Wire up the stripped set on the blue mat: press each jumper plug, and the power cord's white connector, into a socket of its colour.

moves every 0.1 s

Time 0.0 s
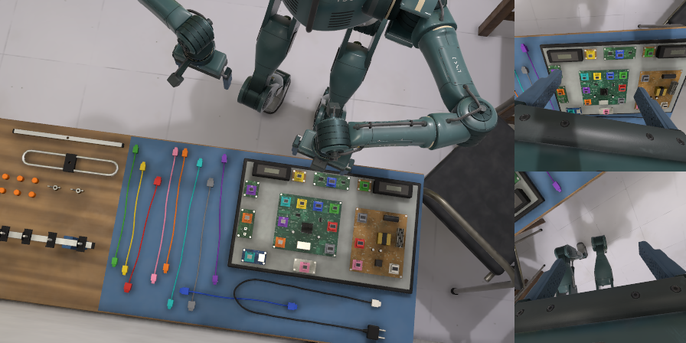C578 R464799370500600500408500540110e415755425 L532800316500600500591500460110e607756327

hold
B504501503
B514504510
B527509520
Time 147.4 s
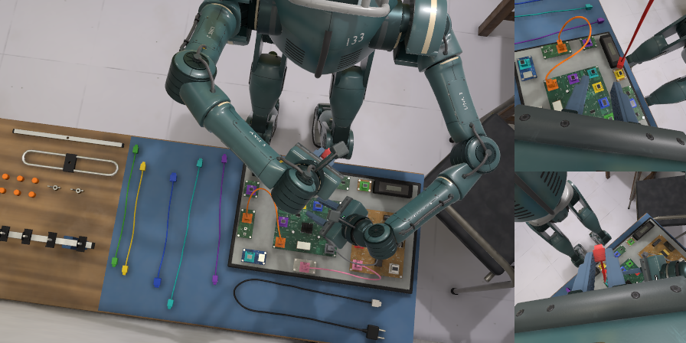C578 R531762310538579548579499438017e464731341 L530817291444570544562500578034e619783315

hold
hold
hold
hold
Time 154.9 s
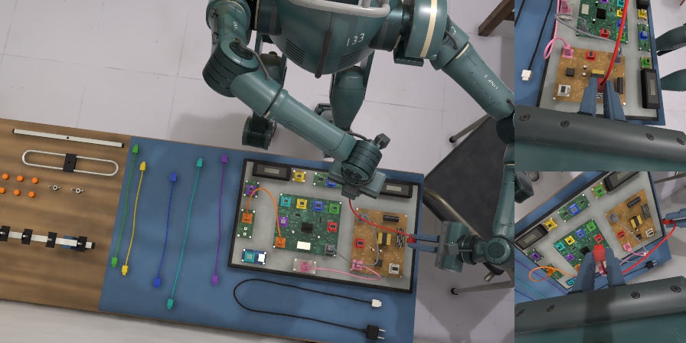C578 R550794297510599489590486458017e483726343 L591827270430570517524500597011e649785334

R490523503489497506500 L467529493499492497500
R489521504490497506500 L456522501499493499500
R490520504491498505500 L455515504500496500500e492506494
R492520503492498504500 L458511505501498500500e490503492
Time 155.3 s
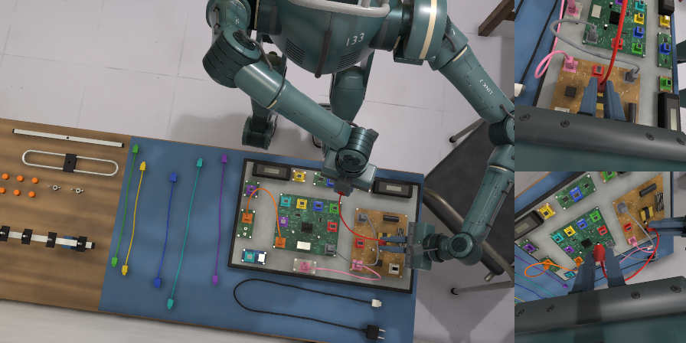C578 R546803299503597475592488464017e484722346 L573835270430571511516500599011e645789332

R496519502494498504500 L466508504e491501493
R500516502496498503500 L473507504e492502494
R501510501498499502500 L485504502e495503497
L494501501
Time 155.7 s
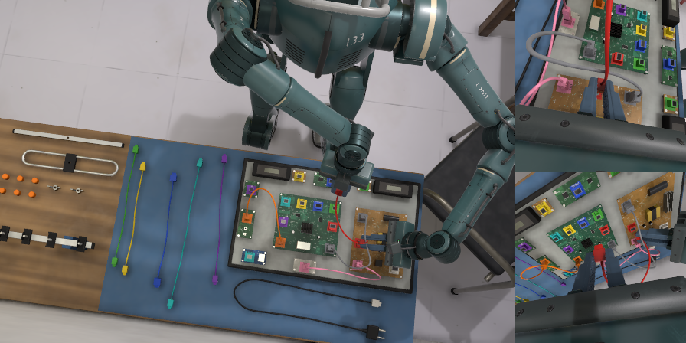C578 R545809299500595470594490466017e487721347 L564838271431571511515500599011e642789329

hold
hold
L501505499
L501510499499500499500
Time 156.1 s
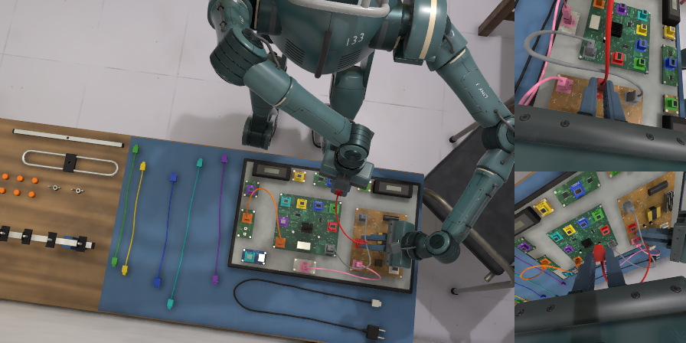C578 R545809299500595470594490466017e487721347 L564839271431571511515500599011e642790329

L500511499
L499509500
L500508500
L500507500
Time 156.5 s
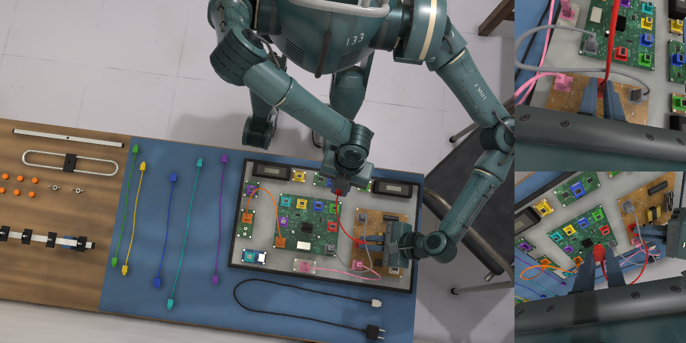C578 R545809299500595470594490466017e487722347 L564843271431572510515500599011e641791329

L500506500
L500505500
L500507500
L500509500
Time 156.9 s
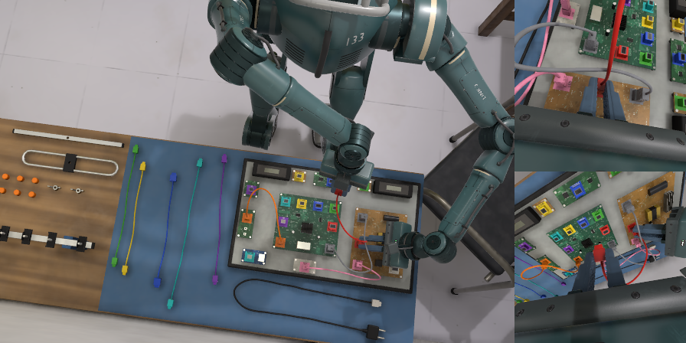C578 R545809300500595470594490466017e487721347 L564844271430571510515501599011e641792329

L500511500
L500513500
L500514500
L501515500
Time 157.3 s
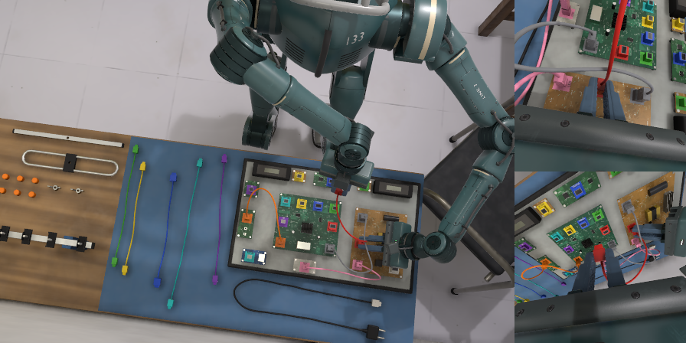C578 R545808300500595470594490466017e487721347 L564844271430570510516501599011e641793329

L501515501
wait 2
L501512500
L500511500
L500506500500500499500
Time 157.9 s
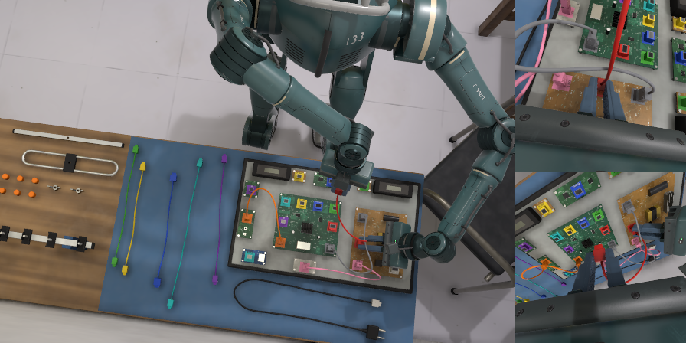C578 R545809300500595470594490466017e487722347 L564845271430570510515501599011e641793329

L500501500500500500500
L500499500
hold
hold
hold
